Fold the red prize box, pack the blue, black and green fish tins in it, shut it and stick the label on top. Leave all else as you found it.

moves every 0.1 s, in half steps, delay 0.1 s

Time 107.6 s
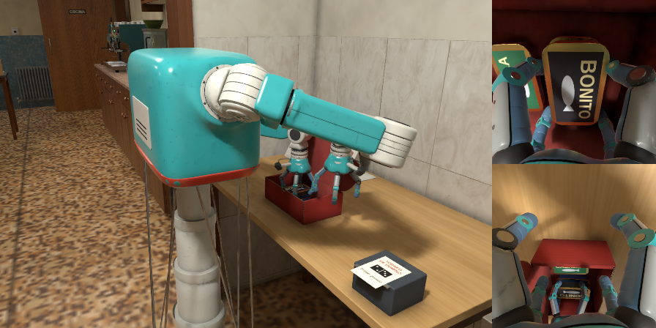C520 R566622524499600509404496528106t500440623i560500623m500560623r440500623e571559448 L543642574500600500404500528080t500549623i544500623m500456623r452500623e482584614

Lm498526494
L498496499m498526494
Lt500486499i479500496m499521496r522500497
Lt500495500i492500499m499508499r509500500
Lt500501500i501500500m500499500r499500500
Lt500502500i502500500m500498500r498500500
Lt500503500i503500500m500497500r497500500
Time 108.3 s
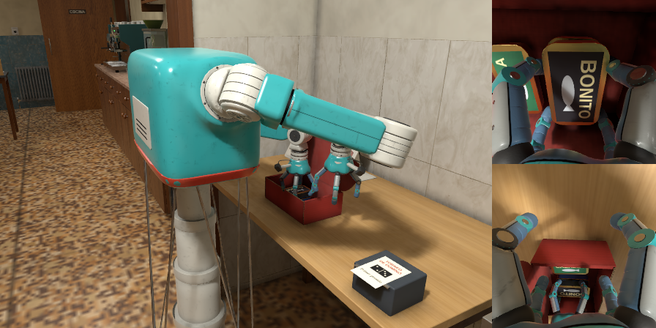C520 R566622524499600509404496528106t500440623i560500623m500560623r440500623e571559448 L543642574500600500404500528084t500551623i546500623m500454623r450500623e482584614

Lt500503500i503500500m500497500r496500500
Lt500511500i514500500m500486500r489500500
Lm500488500r491500500
Lt500505500i510500500r494500500
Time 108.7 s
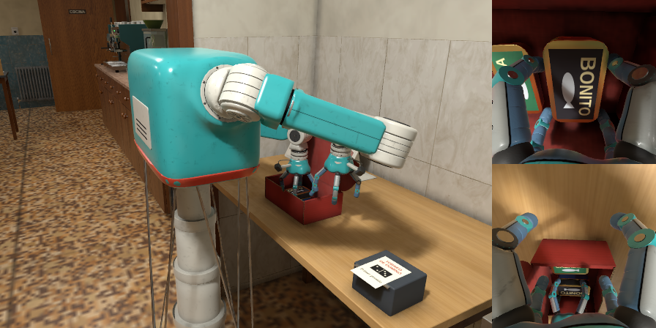C520 R566622524499600509404496528106t500440623i560500623m500560623r440500623e571559448 L543642574500600500404500528099t500558624i554500624m500446624r444500623e482584614

Lt500499500
hold
Li500500499
hold
L498496499
L498490499
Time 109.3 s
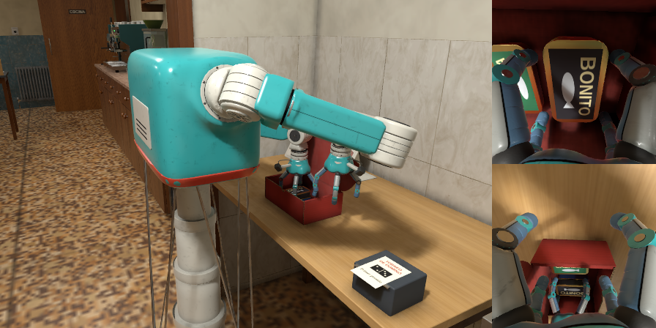C520 R566622524499600509404496528106t500440623i560500623m500560623r440500623e571559448 L543642574500600500404500528106t500560623i560500623m500440623r440500623e482584614

L496458505
L492420512
L489400519i500500501
L485404526500504500500
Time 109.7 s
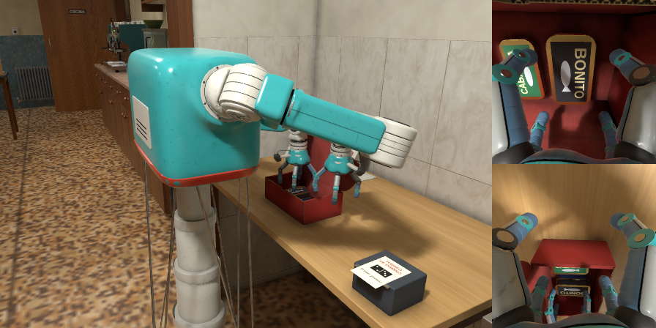C520 R566622524499600509404496528106t500440623i560500623m500560623r440500623e571559448 L542628576500600500404500528106t500560623i560500623m500440623r440500623e483580618

L479438534501532498500
L472476540500564496500
L467496544498582495500
L466498546498588495500
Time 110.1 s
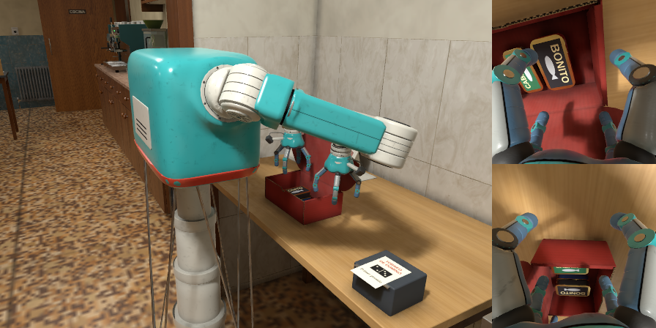C520 R566622524499600509404496528106t500440623i560500623m500560623r440500623e571559448 L536621586503600498428503569106t500560623i560500624m500440623r440500623e478574628

L467498544498588495500
L468498542498586495500
L467498544501586494500
L467498544502586492500
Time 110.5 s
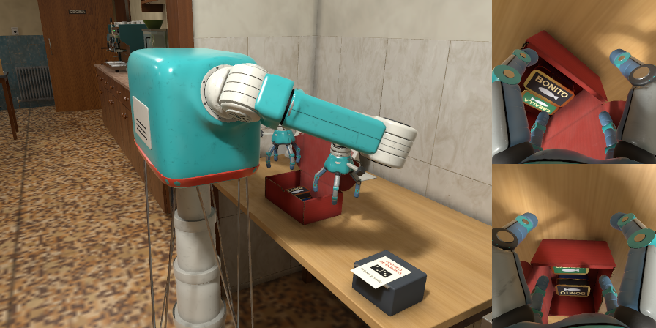C520 R566622524499600509404496528106t500440623i560500623m500560623r440500623e571559448 L530621594505600496475505597106t500560623i560500624m500440623r440500623e468568638

L467498544502586492500
L470496543502582492500
L480496528501554494500
L491498509
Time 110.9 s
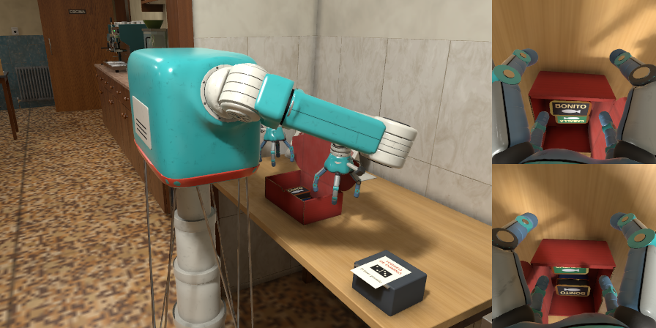C520 R566622524499600509404496528106t500440623i560500623m500560623r440500623e571558448 L525621603507600494529504596106t500560623i560500624m500440623r440500623e460562645

L498498499500504500500
hold
hold
R538500468524510519500t500497500i503500500m500504500r497500500 L511460468504500497500
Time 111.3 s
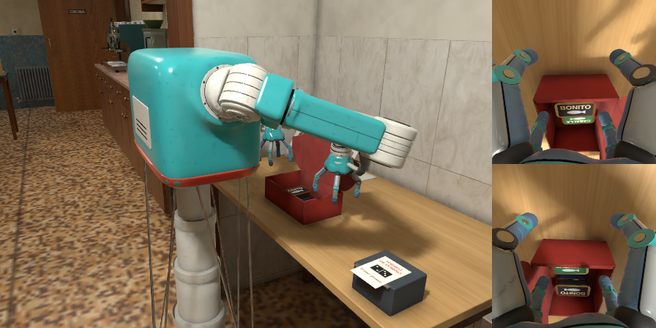C520 R566622524497599511404494528106t500440623i560500623m500560623r440500623e571559448 L525620603507600494530504595106t500560623i560500624m500440623r440500623e460562645

R579504434549520537500t500488500i512500500m500512500r488500500 L525420435506500496500
R603506412558524546500t500490501i512500500m500512500r488500500 L534400417510500498500
R594502426558524546500t500492500 L531404419510498498500
R559494475561526543500t500497500m500503500 L529406427509498495500
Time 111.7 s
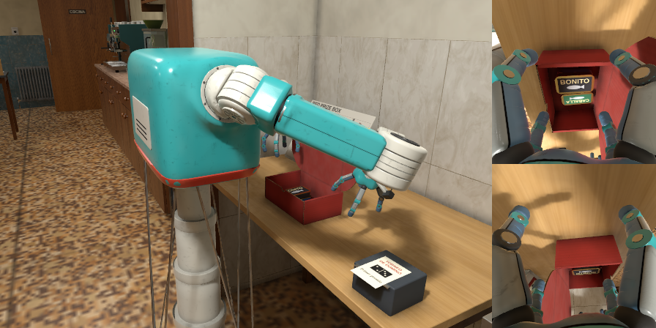C520 R585623510473581552419452533126t500429624i572500623m500572623r428500623e565563422 L532600586510600500530497595106t500560623i560500624m500440623r440500623e475557640

R522490518565528541500 L529404423506500496500
R504490538564526542500 L531404419508500497500e588424452
R502490541563524544500 L533406423509500495500e582394451
R500488545564522547500 L549406446509500491500e563402453
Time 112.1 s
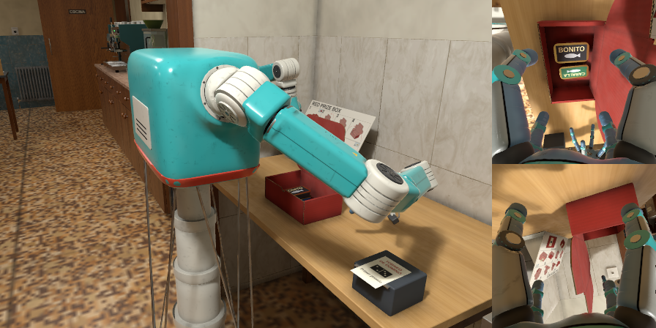C520 R587620517468544584441421519126t500427623i573500623m500573623r427500623e555579422 L538583571513599506530491595106t500560623i560500624m500440623r440500623e494541629

R497490547562518546500 L566410470509500487500e547426454
R482492565544512537500 L582422487507500486500
R466496583524506528500 L593438497506500487500
R454494598509502518500e489520559 L607464508
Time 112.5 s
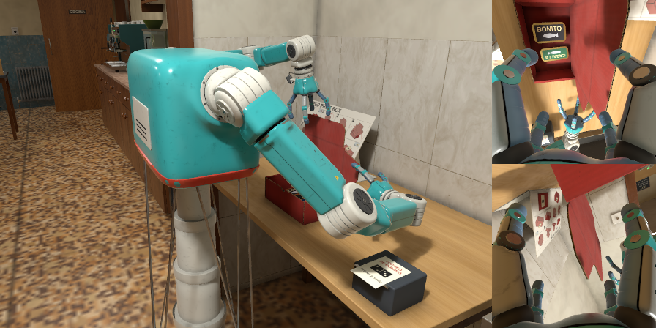C520 R582619534470504595468405494126t500427623i573500623m500573623r427500623e547592436 L558565568522597512528482594106t500560623i560500624m500440623r440500623e502528620

R448500601500502513500e493512555 L617488515
R459500578495502515500 L620502519
R474502548492500521500 L615508516
R488500521493500519500 L579540507
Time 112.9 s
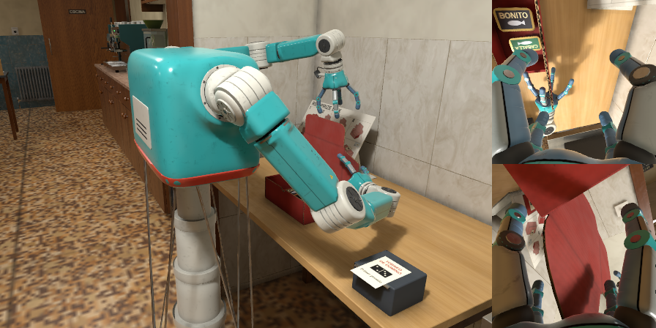C520 R575619548470503595481402497126t500427623i573500623m500573623r427500623e546594445 L583566571522597512528482594106t500560623i560500624m500440623r440500623e510526606

R495498506496500513500 L535570497
R497498501496500507500 L492554489
L464514482
R499496497500500500500 L448496474496500503500
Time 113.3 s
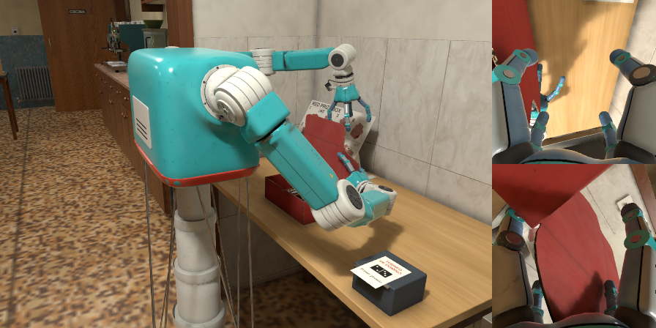C520 R575620549470504595485401499126t500427623i573500623m500573623r427500623e547594445 L581575569523597512528482594106t500560623i560500624m500440623r440500623e510531604

L441500471496500509500
L442512469494500513500
L443520470493500514500i501500499
L452532474493500514500i502500499e493520510
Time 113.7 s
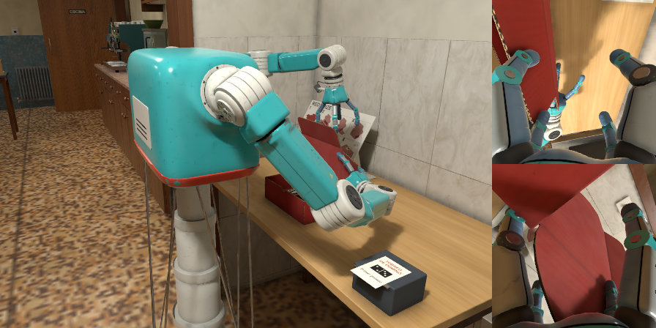C520 R575620549470504595483401498126t500427623i573500623m500573623r427500623e547594445 L569579563515599508529488595102t500560624i556500624m500444624r440500623e509534608

L465538481493502514500
L479544488493502514500i505500499m500495499
L488548492493500514500i506500499m500494499
Rt500500499 L496546498494500513500m500493499
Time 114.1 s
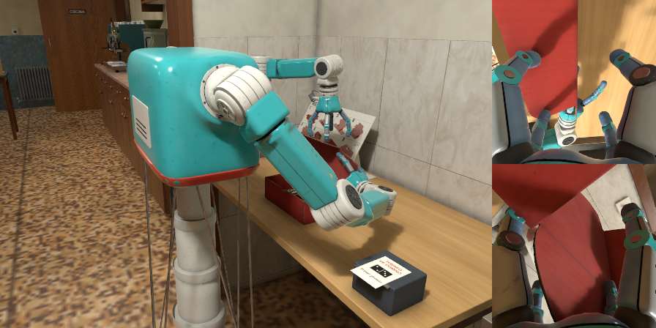C520 R575620549470504595483401498126t500427623i573500623m500573623r427500623e547594446 L565588561505600503530496595105t500560624i558500623m500441623r440500623e508539608

L504546502494500513500i506500499
L509544504m500499500
L513546506496500503500m500502500
L513546509
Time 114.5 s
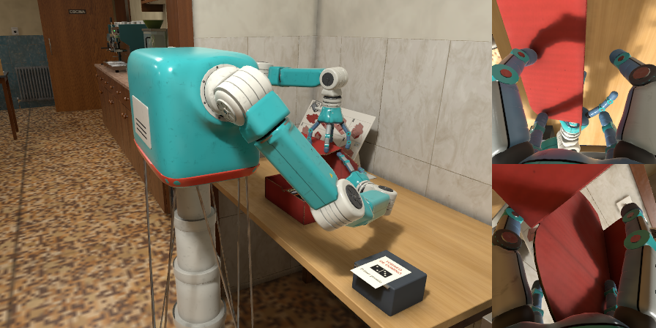C520 R575619549470504595485401499126t500427622i573500623m500572623r427500623e547594446 L567597562499600500530501595108t500560623i563500622m500438623r440500623e509544605

Rt500500501 L512544508
L508530506m500502501
Li498500501m500503501
L502504501i497500501
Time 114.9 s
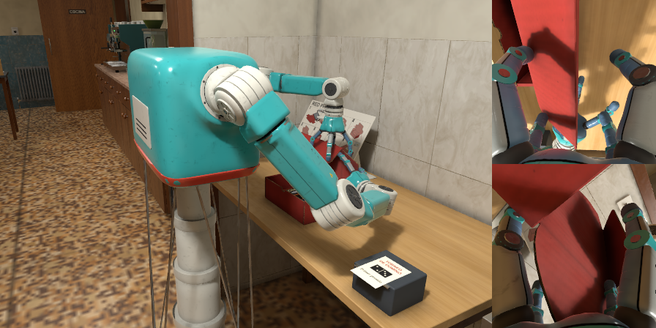C520 R575619549470504595485401499126t500427623i573500623m500572623r427500623e547594446 L569602562499600499530501595108t500560623i564500622m500438623r440500623e509547604

Li496500501
Li496500501m500504501
Li495500501
Rt500504500i497500500m500497500r504500500 L500498500
Rt500512500i488500500m500488500r512500500 L493476496i494500502
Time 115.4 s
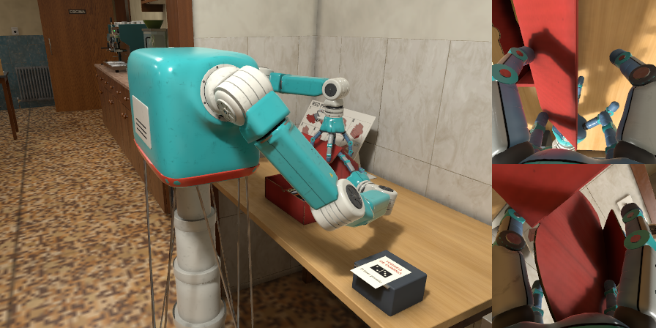C520 R575619549470504595485401499126t500427623i572500623m500572623r428500623e547594446 L569602562500600499530501595107t500560623i563500623m500440623r440500623e509547604

R501498494r512500500 L485450495
R521496452502500496500t500508501i494500502m500494502r506500502 L481430493505500494500i495500501
R546496407502500492500t500517502i474500502m500474502r526500502 L484424497508500488500m500500499
R556484391496498480500t500530499i454500495m500454495r546500495e522472433 L484422523508506484500m500499500
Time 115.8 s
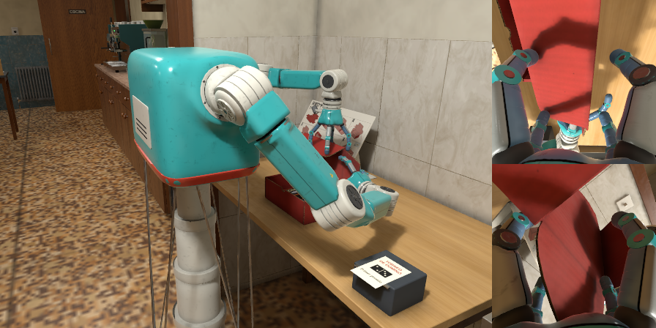C520 R578619542470504595484401499109t500439624i562500624m500562624r439500624e547593440 L566591561503600502530498595104t500560624i558500624m500442624r440500623e508541607

R548468408490494466500t500533497i449500489m500449489r551500489e533456429 L480428555510516485500i499500500m500498500
R533442438478484445500t500488498i517500497m500517497r482500497 L474448572511534487500i502500500e465464567
R520424463469476427500t500483499i529500501m500529501r471500501 L469470572510552494500m500499500
R518416473466468423500t500475499i539500502m500539502r461500502 L468486569512562499500
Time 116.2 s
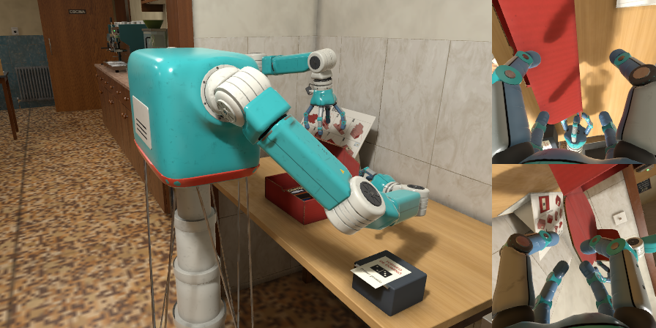C520 R588611525467524591454412507060t500457625i531500624m500531623r469500623e556579426 L562579573513599507546488588106t500560624i558500624m500440623r440500623e501534621

R517414475466462423500r481500499 L466488568513564500500
R513416482466456428500i510500499m500510499 L467488568513564500500i501500500
R506420492465452431500 L468486565513562500500
R479430534461456430500 L479490543509540500500
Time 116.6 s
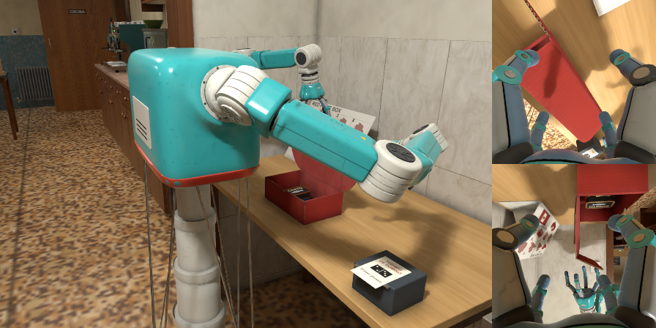C520 R592595520467564569413451504105t500441623i559500623m500559623r441500624e568558425 L555576588517598509581481556106t500559624i559500624m500440623r440500623e491532633

R449444582460462427500e544412582 L490496515503516499500
R435452606459462429500
R432452611456460431500
R432454611449458435500
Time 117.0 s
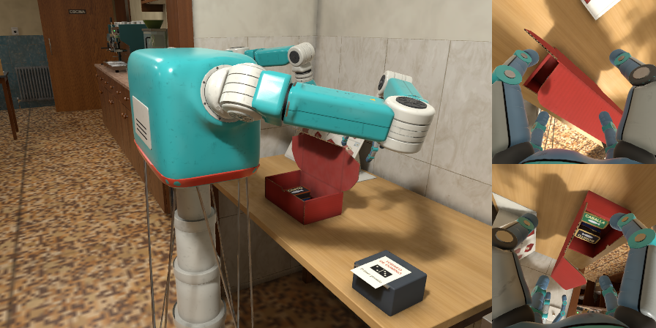C520 R581583539496594534403504478106t500440623i560500623m500560623r441500623e576540449 L554576591519598509587479545106t500559624i559500624m500440623r440500623e489531634

R435454606447458440500
R458468568464472464500 L498496499
R481486524486490487500
hold
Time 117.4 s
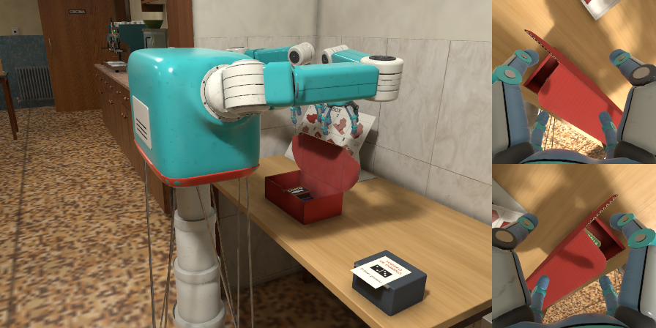C520 R572576554519598509413521455106t500440623i560500623m500560623r441500623e572528477 L553576592519598509587479545106t500559624i559500624m500440623r440500623e489531634

R500498496
R499500502 L497500501
R503522504500498500500 L503522504500498500500
R510548503499498502500 L510548503
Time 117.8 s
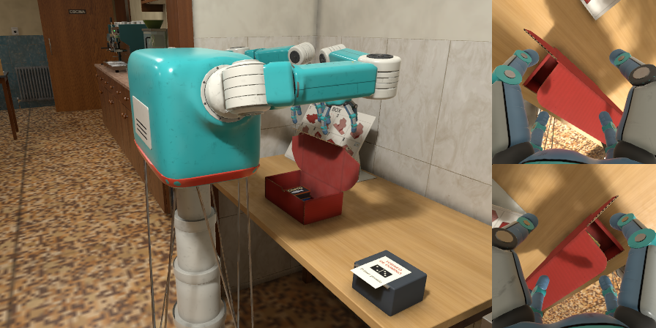C520 R573578554519598509413521455106t500440623i560500623m500560623r441500623e572529477 L554578592519598510587479545106t500559624i559500624m500440623r440500623e490532634

R513558504497498505500 L513560504497498505500
R512556508496500509500 L513558506495498511500
R510556507493500514500 L511556505491500513500
R509560504491500518500 L509560504489500517500
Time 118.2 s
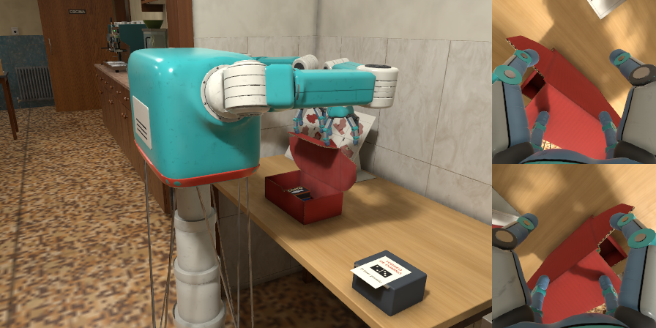C520 R576591555512599506412513453106t500440623i560500623m500560623r441500623e570536479 L557591593512599506588487546106t500559624i559500624m500440623r440500623e491539632

R511560505491500518500 L509560504491500518500
R511558505492500516500 L509558504492500516500i501500499m500501500
R507536504495500511500m500498501 L505536503496500509500m500502500
L502512501498500504500
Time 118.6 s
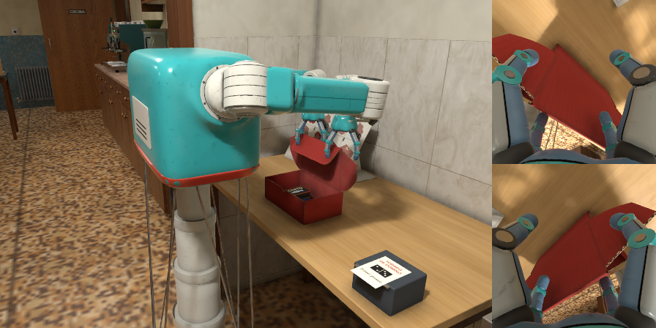C520 R577602556500600500412500453107t500440623i560500623m500561623r441500623e568543484 L558602594500600500588500547108t500559624i559500624m500438623r440500623e494545628

L498498499m500503501
Rm500497501 Lm500503501
Lm500504501
hold
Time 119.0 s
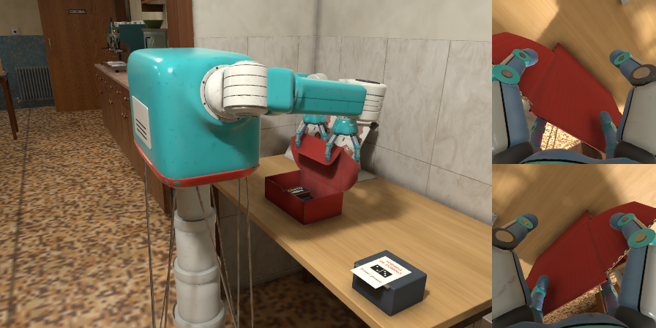C520 R577603556500600500412500453107t500440623i560500623m500561623r441500623e567543484 L558602594499600500588501547107t500559624i560500623m500439623r440500623e494545628

Rm500497501
R501498498501504498500t500503500i497500500m500499500r502500499 L499498502501496498500t500497500i496500501m500502501r503500500
R512498490501534498500t500512501i488500500m500501500r511500500 L497498516501466498500t500489500i488500500m500501500r511500500
R522498477500570500500t500510501i493500500m500500499r507500500e510498480 L493498532500430500500i488500500r511500500
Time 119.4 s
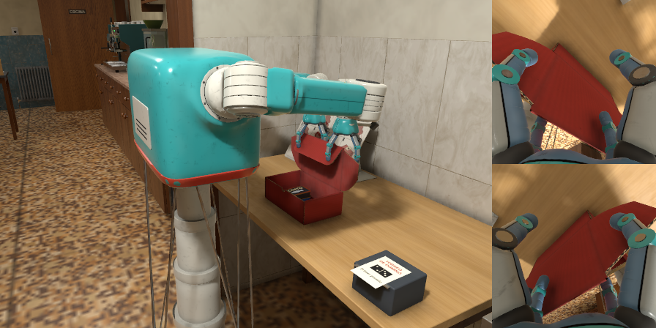C520 R579603555500600500407500462103t500444623i556500623m500561623r444500623e568543484 L558602595500600500583500555103t500556624i556500623m500440623r443500623e494546628

R522498473500584500500t500504501i492500501m500489501r507500501 L490498535500416500500t500499500i498500500m500505501r502500500
R515498474500580500500i497500501 L487498527502420501500t500501501i498500501m500512502r503500501e483500516
R502498479500570500500t500502499i495500500m500485501r506500500 L482498514502430501500t500501500i496500500m500516501r506500500e487498514
R489498481500562500500i496500500m500487501r506500500 L480496499502438501500t500496500
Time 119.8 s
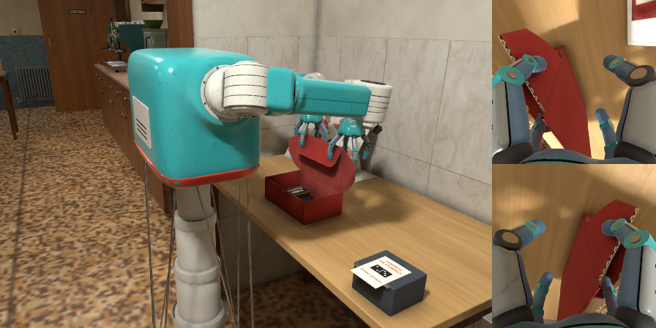C520 R582603550500600500401500513096t500448624i548500624m500558623r450500624e570543479 L556602601500600500545500589098t500553624i548500624m500441623r449500624e490546632

R480498490500550500500t500506499i494500499m500486500r508500499 L481496489500450500500t500493499i494500499m500514499r508500499
R477496497502542501500t500507500i491500499m500486499r509500499 L486496482500458500500t500491499i491500499m500515499r509500499
R475496506502528501500t500509500i489500499m500486499r510500499 L491496478500470500500t500491499i490500499m500515499r510500499
R474496512500516500500t500498500i503500500m500501499r495500500 L496494471500484500500t500502500i505500500m500499500r495500500
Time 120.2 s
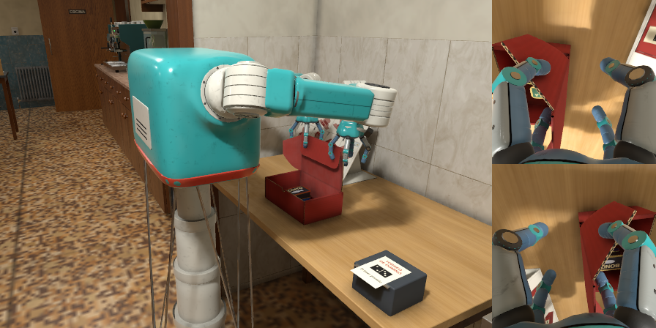C520 R578603549500600500412500547072t500457623i542500623m500542623r460500623e571545477 L552602598500600500511500599073t500543623i540500623m500457623r460500623e489547633

R470498516500494500500i507500500m500506500 L500496464498506499500i509500500m500494500
R465498521500474500500i508500500m500509500 L499496457498526499500t500505500i512500500m500491500
R459496520500460500500i505500500m500507500 L494496453499538497500i509500500m500494500
R455496518500456500500 L492496452501544498500
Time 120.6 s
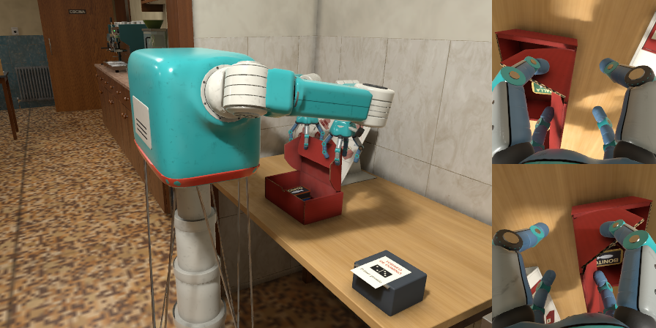C520 R573603552500600500407500538081t500453623i549500623m500548623r454500623e569545480 L552602592500600500521500598082t500547623i549500623m500452623r453500623e491547631

R468496511501470498500 L492496467500530500500i501500500
R484496505i498500500 Li498500500
Ri496500500m500499500 Li496500500
Ri495500500 Li494500500m500501500
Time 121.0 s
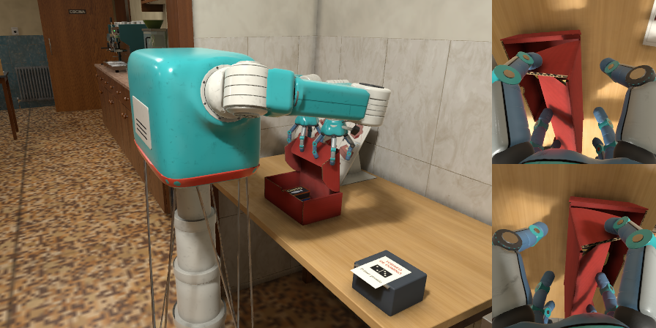C520 R568603553501600500402501521085t500453623i553500623m500551623r453500623e569545481 L551602587500600500537500593085t500547623i555500623m500450623r453500623e492547629

R493496501499500502500i494500499m500498500 L498498495i493500500m500502500
R479506492496508507500i493500499 L481506489496494507500i491500500
R461516483494518513500i492500500m500497501 L464514482494486513500i491500500m500503500
R455520478499516502500i493500500 L458520477499488502500i491500500
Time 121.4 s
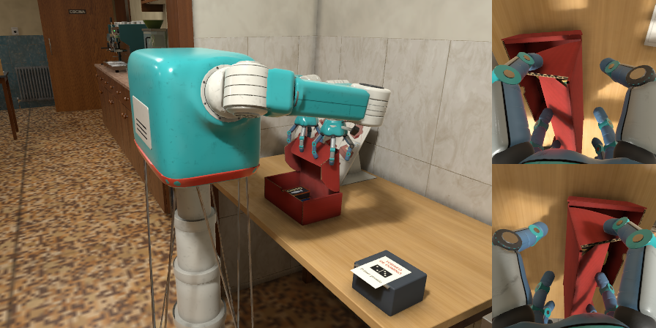C520 R565605552496600498404497527083t500453623i550500622m500550623r453500623e569547480 L547604586495600498532503595084t500547623i552500623m500450623r453500623e491549630

R457520479507506486500m500497501e508508475 L460522476508494484500i491500500m500503500
R458524482515502474500i494500500 L460524476513498473500i490500500m500504500
R461530481518500469500i494500500 L461530479516498468500i490500500
R468532480516500472500m500496500 L467532486515498469500i490500500m500505500
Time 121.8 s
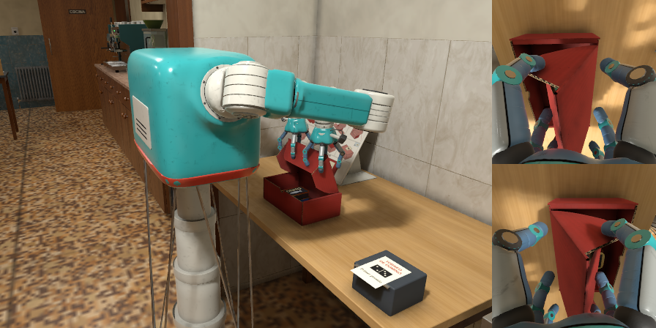C520 R558610548509599504405508530083t500452623i549500623m500549623r453500623e570549475 L540609583508600505530493595084t500547623i550500623m500450623r453500623e486553634

R474534481513502478500i494500501 L471532490512500475500i490500500m500505501
R483530480505502485500m500498500 L476528495509500487500
R487524480498502490500m500501500 L479524498509498495500m500503501
R488520483496502489500i498500500 L480522499510496498500i497500500
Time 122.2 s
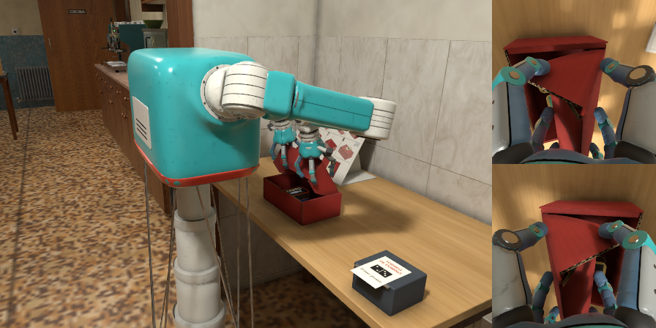C520 R554617543525596510407520532081t500452623i545500623m500547624r450500623e570552473 L534616582523596514528480594081t500548623i543500623m500453624r451500623e483557634

R488520488498502490500i499500500 L484520497509498495500
R490512493499500493500r505500501 L488512497506500496500i499500500r504500500
Ri501500500 Li500500501m500502499
R498500499r506500501 Li501500500r505500500
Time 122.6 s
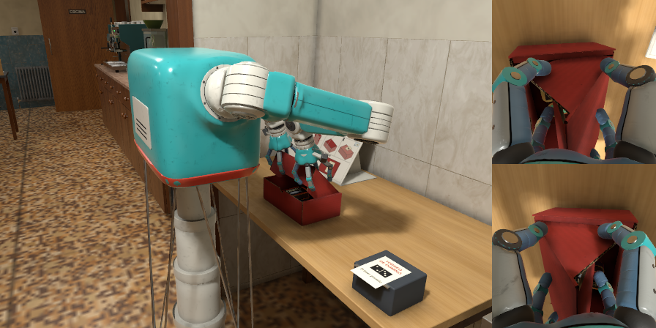C520 R552619542530595510409526532081t500452623i544500623m500547624r449500623e569554474 L532619581525595519526475593081t500548623i544500623m500453624r449500623e483559634

Ri503500499r507500500 Li501500500r506500501
Ri503500500r507500500 Li502500500r507500501
R497502496r507500500 L496500498501500498500i502500500
R495508491502498496500r508500500 L490506497503498495500i502500500r508500501
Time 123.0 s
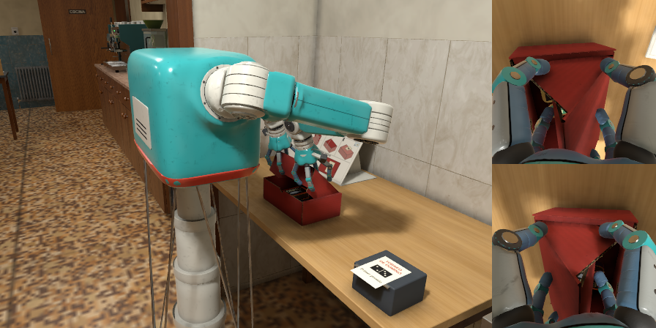C520 R552619542530595510409526532082t500452623i547500623m500548624r450500623e569554474 L532619581525595519526475593081t500548623i545500623m500453623r450500623e483559634

R494514486504498491500 L486514497506496492500i502500500m500501500
R493520483505500485500r508500500 L483518498509498487500r508500500
R492520485507500481500r508500500 L484520501511500483500r509500500
R492520489509500482500r508500500 L486520502509500482500
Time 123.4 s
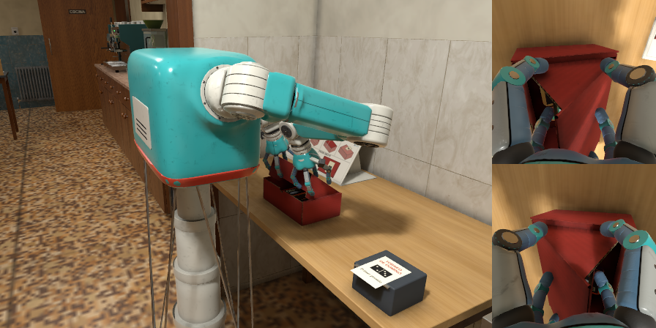C520 R551623539540591515412533533082t500452623i548500623m500548624r451500623e568557472 L530623581534591524522467592082t500548623i547500623m500452623r451500624e481562633

R493518492507500486500r508500500 L488516501507500486500
Rr508500500 Lr509500499
hold
Rr508500500
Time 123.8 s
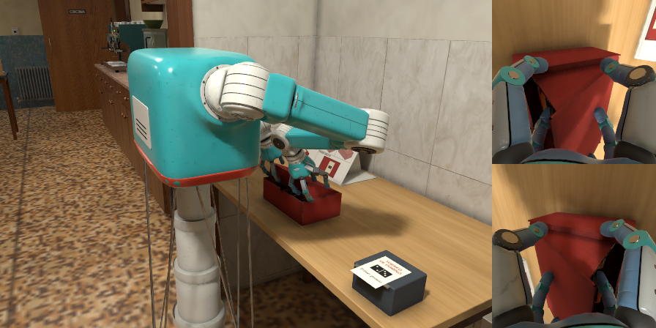C520 R550625539545587518414538535082t500452623i548500623m500548624r452500623e568559473 L528625581540587527520463591082t500548623i547500623m500452623r452500623e480565633

R499500497500500500500r508500500
hold
Rm500499499
R499498497497500501500t500494500i506500499m500506499r502500500 Lt500506500i506500499m500496500r501500500
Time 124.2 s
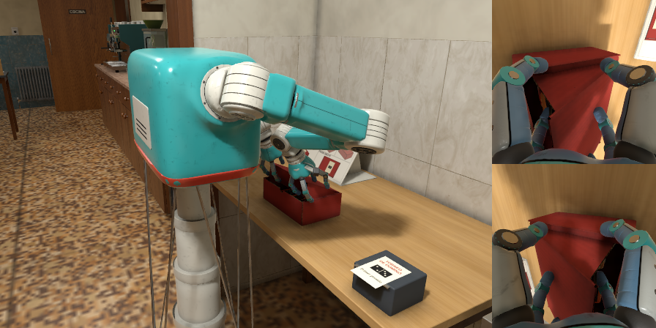C520 R550626539546587519414538535082t500452623i548500623m500548624r452500623e568559472 L529625581540587527520463591082t500548623i547500623m500452623r453500623e480565633

R497498496495500506500t500485500i515500500m500516499r491500501 L496498498497500505500t500514500i515500500m500485500r490500501
R495498496492498512500t500482501i520500500m500521500r482500501 L495498497495500511500t500520500i521500500m500476499r480500501
R495496497491498518500m500516500r479500500 L495496496492500516500t500516500m500476498r478500500
R496494500490500520500t500492500m500508500r482500498 L497494496490500520500m500482497
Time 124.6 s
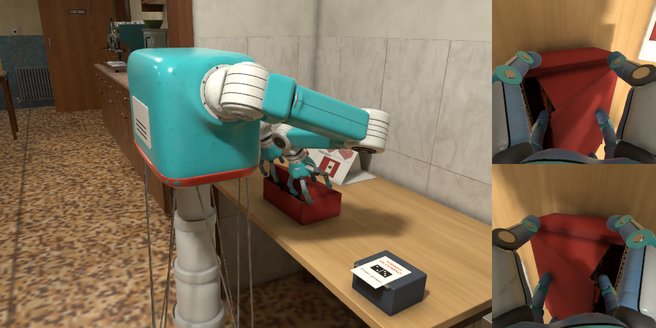C520 R550626538538591515411532533119t500435624i566500624m500567623r436500624e568559472 L528625581534591524523467592122t500566623i566500624m500431623r436500624e480564633

R496492500488500521500r488500497 L495492496489500522500m500491498r494500499
R495492497488500521500 L493492496488500521500t500501500m500496498r500500499
R495490496487500522500r499500499 L492492498487500522500t500499500m500499499
R495492496489500523500r502500500 L494492499488500525500t500499500m500506501r502500500
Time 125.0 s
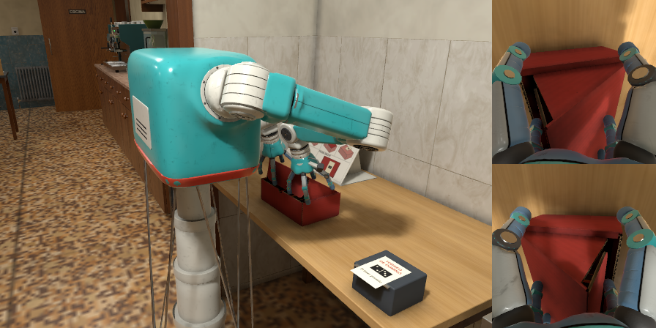C520 R549625537525596507407522531125t500432624i568500623m500570623r424500622e569557471 L526624580521596517526478594126t500569623i569500623m500423621r429500623e480561634

R495492496488500525500r505500502 L494492499488502525500m500507502r503500501
R495494493486500524500m500498500r506500502 L492494498486502524500m500507502r505500502
R496496494488498521500m500499500r508500503 L492498498489500522500m500505501r506500502
R495502496489500517500r509500503 L492502498491500518500r507500502
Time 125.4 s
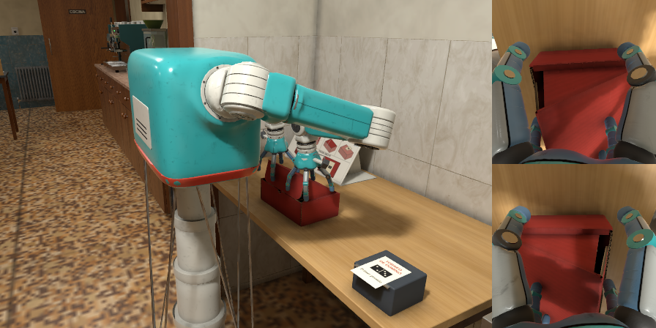C520 R547624536508600499405508530123t500431623i568500623m500568623r424500621e569556471 L525623580504600507529492595125t500568623i569500623m500430623r427500622e481560634

R494506495491500513500r510500503 L490506497492500516500m500501500r508500502
R493510492492500512500r510500503 L490510497494500513500r508500503
R493514492494500508500r510500503 L489514499496500509500r508500503
R494516490496500505500r510500503 L489516499r508500503
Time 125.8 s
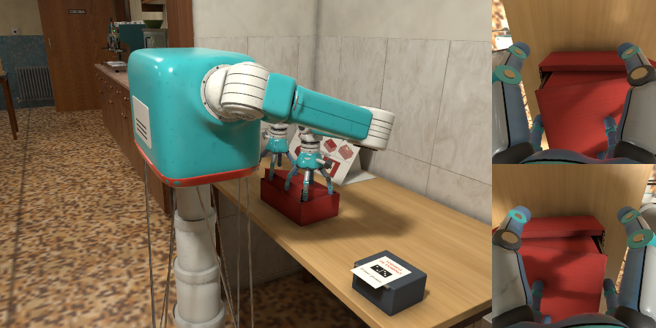C520 R546625535498600493404500529123t500432623i568500623m500568623r428500622e569558471 L524625580494600502529500596123t500568623i569500623m500432623r429500622e481561634

R495514493 L491514500501500503500r508500502
R497510496r508500502 L496508498r507500502
hold
hold
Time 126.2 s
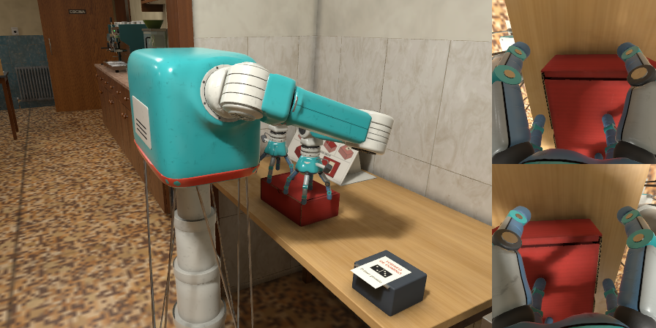C520 R546628534497600493404499529123t500432624i568500623m500568623r433500624e568559470 L522627580492600502529501596123t500568623i569500623m500432623r434500624e481562634

Rr505500501 Lr503500501
Rr504500501 Lr502500501
R500500500r503500501 L499500502
R504500502 L504500502r501500500 B498500500
R509498504r502500501 L509500504 B495500500
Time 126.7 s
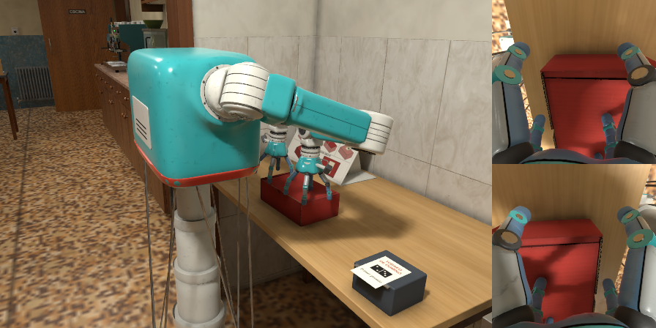C520 R546628534497600493404499529123t500432624i568500623m500568623r434500624e568559470 L523627580492600502529501596123t500568623i569500623m500432623r434500624e480562633

R513498506r501500501 L513498506 B493500500
R516498508 L516498508r499500500 B490500500
R522498511r500500501 L522498511499500502500 B488500500
R523498511r499500500 L523498511r499500500 B487500500
